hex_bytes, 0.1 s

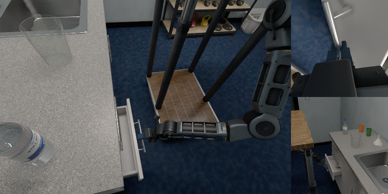R 38 828 264, -60 80 6, -79 -58 -17, 12. Camera 858, 7 83 55, 100 -8 0

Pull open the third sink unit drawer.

7DE720769800800800FF6
